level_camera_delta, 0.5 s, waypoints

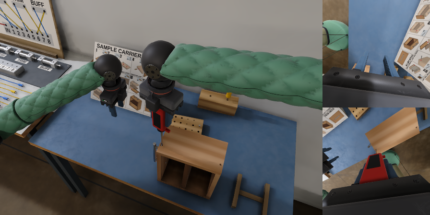R 0 537 415, 0 100 0, 80 0 -60, 42. L -172 700 586, 0 100 0, 38 0 93, 44. Base. Camera 931, 0 76 65, 100 0 0

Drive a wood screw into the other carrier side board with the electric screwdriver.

R500512500500501501490 L500500500 B500500500
